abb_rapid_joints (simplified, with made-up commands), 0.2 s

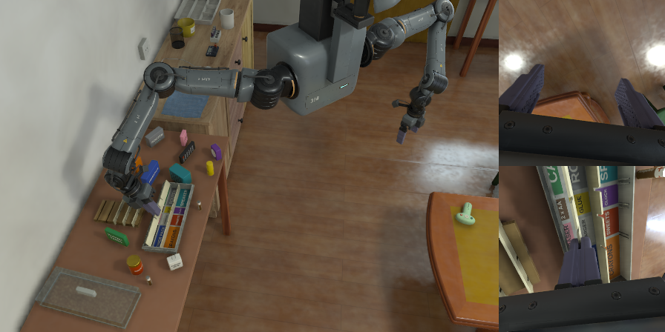R joints 71 127 -107 80 -62 42 84, 27 -701 723, 28 33 -90, 58 69 43, 1. L joints 64 97 -106 136 -56 -27 129, 187 397 625, 0 0 -100, -14 99 0, 94. Torso joints 461. Base. Camera 993 -909 1974, -57 35 -74, 55 84 -2
T_ROB_R: MoveAbsJ [71.2,127.4,-107.4,79.8,-62.4,42.3,83.8], v10, fine, tool0;
T_ROB_R: g_MoveTo 1.3;
T_ROB_L: MoveAbsJ [63.7,96.9,-106.3,136.4,-55.7,-26.7,128.8], v10, fine, tool0;
T_ROB_L: g_MoveTo 94.0;
Set_torso [460.7];
Set_base [0.0,0.0,0.0];

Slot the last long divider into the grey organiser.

T_ROB_R: MoveAbsJ [71.8,127.2,-108.4,79.7,-61.4,41.2,84.0], v20, fine, tool0;
T_ROB_R: g_MoveTo 0.3;
T_ROB_L: MoveAbsJ [63.8,97.1,-106.2,136.5,-55.9,-26.6,128.8], v10, fine, tool0;
Set_torso [459.8];
Set_base [-0.1,-0.1,0.0];
